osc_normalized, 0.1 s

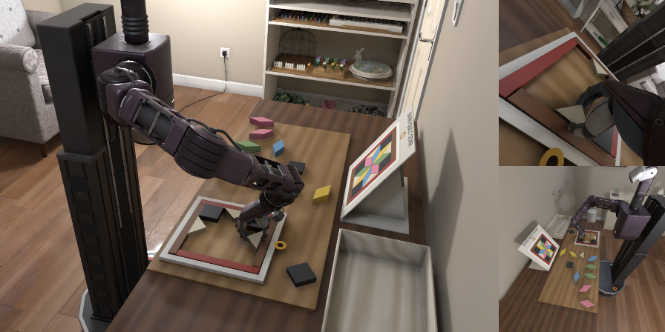R 412 -190 39, 13 3 -99, -99 9 -13, 34, tips 13 16 104, 20 62 105, 5 63 105, -8 34 51, -18 34 46. Base. Camera 554 -1068 824, -15 83 -54, 98 20 3

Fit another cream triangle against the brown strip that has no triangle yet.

[0.016, -0.003, -0.001, 0.000, 0.000, 0.000, 0.11, 0.000, -0.008, 0.005, 0.000, 0.000, 0.000, 0.000, 0.000, 0.000, 0.000, 0.000, 0.000, 0.000, 0.000, 0.000, 0.000, 0.000, 0.000]
